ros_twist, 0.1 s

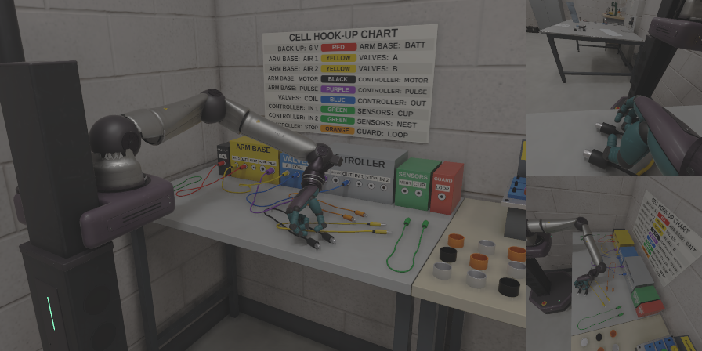R 364 -352 24, -21 -44 -88, -90 43 0, 13, tips 17 27 106, 17 67 108, 6 44 74, -10 40 66, -21 39 59. Base. Camera -545 -827 509, 79 54 -29, 56 -83 -4

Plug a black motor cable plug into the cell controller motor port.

twist: {linear: {x: -0.003, y: -0.002, z: -0.069}, angular: {x: 0.00, y: 0.00, z: 0.00}}
gripper: {position: 0.006}
thumb: {thumb_x: 0.000, thumb_y: 0.000, thumb_z: 0.000}
index: {index_x: 0.000, index_y: 0.000, index_z: 0.000}
middle: {middle_x: 0.000, middle_y: 0.000, middle_z: 0.000}
ring: {ring_x: 0.000, ring_y: 0.000, ring_z: 0.000}
little: {little_x: 0.000, little_y: 0.000, little_z: 0.000}
cmd_vel: {linear: {x: 0.000, y: 0.000}, angular: {z: 0.00}}
